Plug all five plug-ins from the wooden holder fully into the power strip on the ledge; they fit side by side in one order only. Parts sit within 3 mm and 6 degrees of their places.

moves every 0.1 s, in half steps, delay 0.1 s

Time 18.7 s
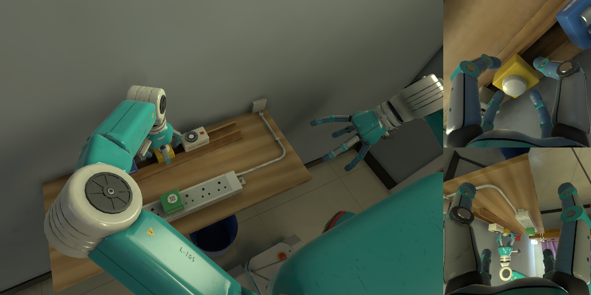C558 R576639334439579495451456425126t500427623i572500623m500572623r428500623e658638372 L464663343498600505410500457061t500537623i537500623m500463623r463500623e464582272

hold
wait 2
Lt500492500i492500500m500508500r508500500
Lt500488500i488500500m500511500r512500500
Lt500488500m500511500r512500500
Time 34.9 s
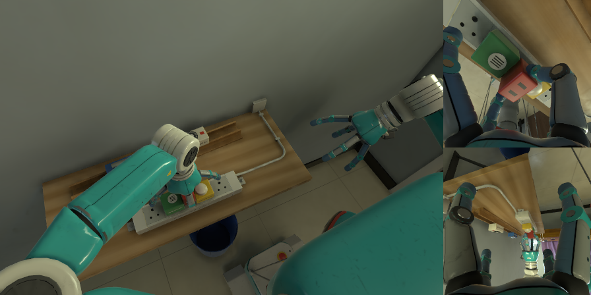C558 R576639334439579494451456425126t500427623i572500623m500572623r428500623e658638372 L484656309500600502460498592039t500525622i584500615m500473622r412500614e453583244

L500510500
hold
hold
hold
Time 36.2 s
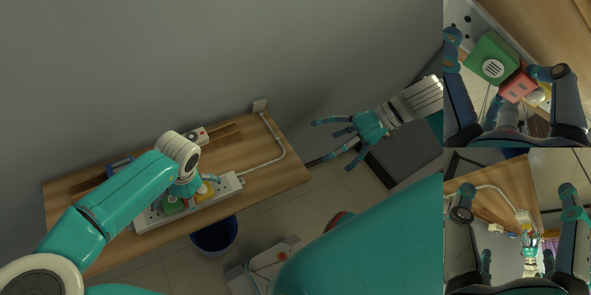C558 R577639334439579495451456425126t500427623i572500623m500572623r428500623e658638372 L484661309499600502460498592039t500525622i584500615m500473621r412500614e452585246

L500526497
L500526497
L500526497498500501500
L500530497
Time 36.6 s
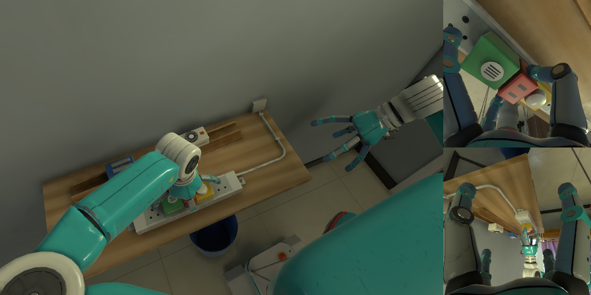C558 R577639334439579495451456425126t500427623i572500623m500572623r428500623e658638372 L484662309499600503460497592039t500525621i584500615m500473620r412500614e452586246

L500498500499500498500
hold
L500502500
hold
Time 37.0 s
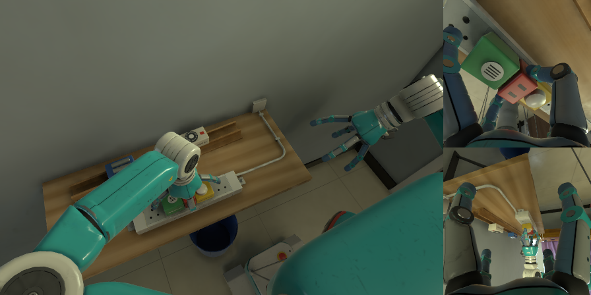C558 R576639334439579494451456425126t500427623i572500623m500572623r428500623e658638372 L484662309499600502460498592039t500525621i584500615m500472621r412500614e452586246

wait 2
L500502497t500481491i504500498m500529486r497500498
L500504497t500498500i501500500m500504500r499500500
L500502497t500501500i501500500m500499500
L500496497t500502500i501500500m500498500r501500501
L500476497t500502500m500498500
L497454500498498501500i499500500
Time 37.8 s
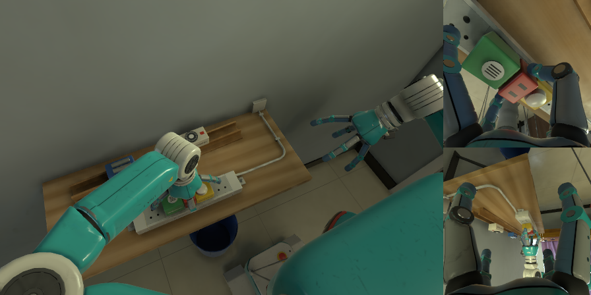C558 R576639334439579495451456425126t500427623i572500623m500572623r428500623e658638372 L484661309499600502460498592044t500527622i586500615m500470621r410500613e452586246

L475438511500486500500t500501499i496500501m500499500r502500500
L445440525499470498500i494500502r503500501
L416466536499456498500t500511501i487500505m500489501r512500505
L397490545499446498500t500517502i483500506m500484502r517500507e500504516
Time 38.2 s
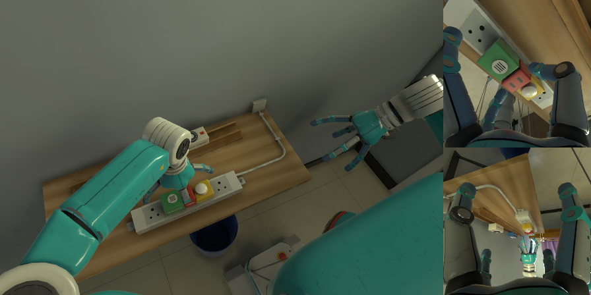C558 R576639334439579495451456425126t500427623i572500623m500572623r428500623e658637372 L478651311499600501450498587047t500529621i583500616m500469621r413500614e453584244

L389502545499442498500t500516502i482500506r520500507
L391504547498444501500t500510501i484500504r517500505
L395504543498446501500i487500502m500496500r514500503
L406502540500452500500t500502500i489500501m500498500r511500501
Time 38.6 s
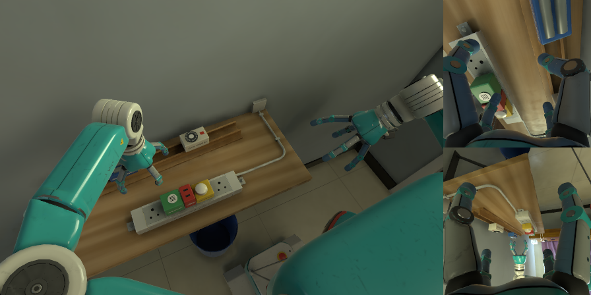C558 R576639334439579495451456425126t500427623i572500623m500572623r428500623e658637372 L455650321500600500420500560078t500546623i565500622m500455623r432500622e453586249

L428502529500462500500i491500501r510500501
L451500520500474500500i492500500m500499500r508500500
L476498509501488502500i492500500r508500500
Lr508500500
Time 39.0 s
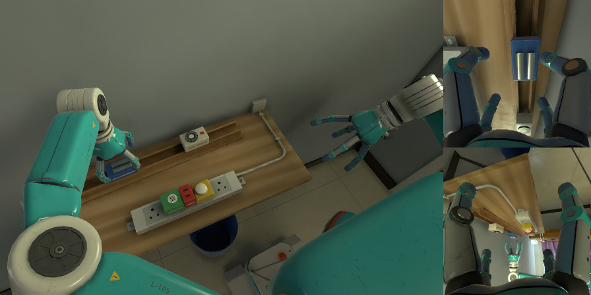C558 R576639334439579495451456425126t500427623i572500623m500572623r428500623e658637372 L439651328501600499406501534081t500547623i554500623m500453623r444500623e453589257

hold
hold
L497516503
L493536504
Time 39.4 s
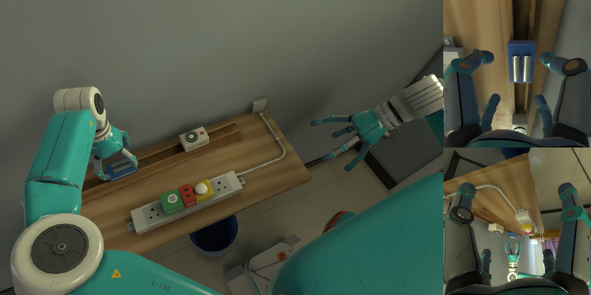C558 R576639334439579495451456425126t500427623i572500623m500572623r428500623e658637372 L438651329500600500406500533081t500547623i548500623m500453623r451500623e453589258

L494546502
L497544503
L500538500
L499530498500498500500
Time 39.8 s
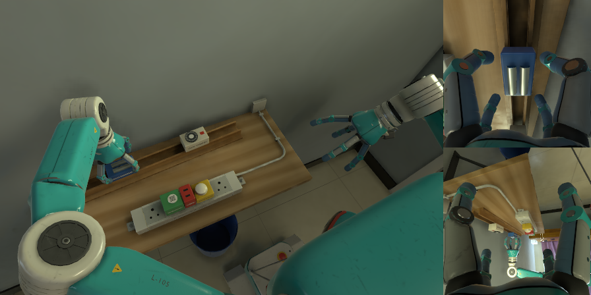C558 R576639334439579495451456425126t500427623i572500623m500572623r428500623e658637372 L437661330500600500406500533081t500547623i548500623m500453623r452500623e452593260

L500516497
hold
L502496499
hold
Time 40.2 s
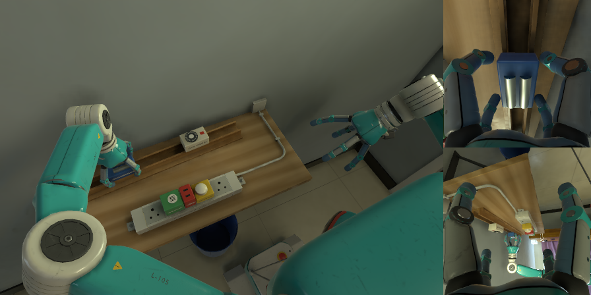C558 R576639334439579495451456425126t500427623i572500623m500572623r428500623e658637372 L437665330500600499405501532081t500547623i548500623m500453623r452500623e452595260

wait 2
Lt500494500i491500500m500508500r508500500
Lt500491500i488500500m500512500r512500500
Lt500491500i488500500m500512500r512500500
Lt500488500i488500500m500512500r512500500
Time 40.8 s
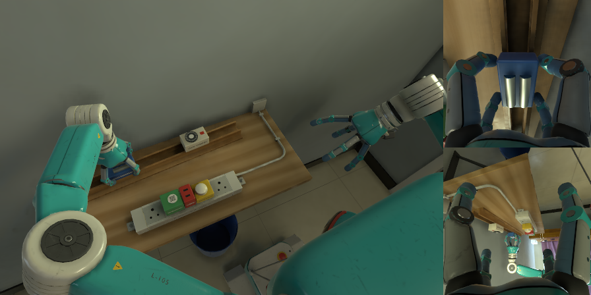C558 R576639334439579495451456425126t500427623i572500623m500572623r428500623e658637372 L437665330500600500405500532069t500542623i540500623m500460623r459500623e452595260

Lt500494499i491500499m500509498r509500499
Lt500480494i471500490m500529489r529500490
Lt500468486i456500477m500545476r545500477
Lt500464483i452500471m500548471r548500471
L502488499i454500472m500547472r547500472
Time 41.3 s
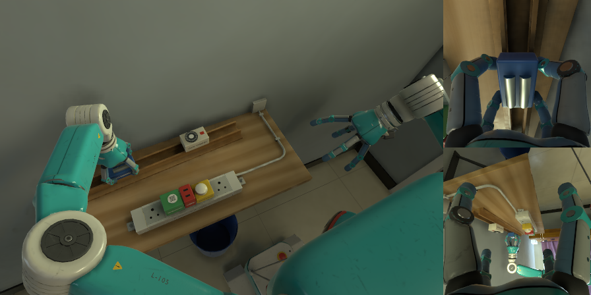C558 R576639334439579494451456425126t500427623i572500623m500572623r428500623e658638372 L437665330500600499405501532061t500538623i537500623m500463623r462500623e452595260

L502470499t500466484i454500473r547500473e506484501
L502446499
L502426499
L505424488
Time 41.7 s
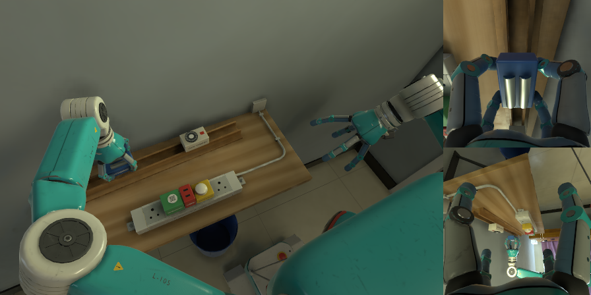C558 R576639334439579494451456425126t500427623i572500623m500572623r428500623e658637372 L437658330500600499405500532061t500537623i537500623m500463623r463500623e453592260

L514438470
L518460459
L515482462
L511494475
